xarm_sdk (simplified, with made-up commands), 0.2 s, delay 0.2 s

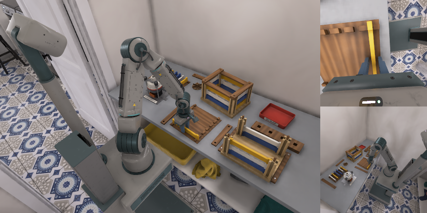R 385 -31 26, 0 0 -100, -100 7 0, 26. Base. Camera -205 -549 975, 47 55 -69, 67 -73 -13
arm.set_servo_cartesian([385.2, -31.4, 26.2, 179.9, -0.2, -93.9])
arm.set_gripper_position(200)
base.move(0.0, 0.0, 0.0)

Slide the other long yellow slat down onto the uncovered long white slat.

arm.set_servo_cartesian([384.3, -31.3, 27.0, 179.9, -0.2, -93.9])
arm.set_gripper_position(0)
base.move(0.2, 0.0, 0.0)
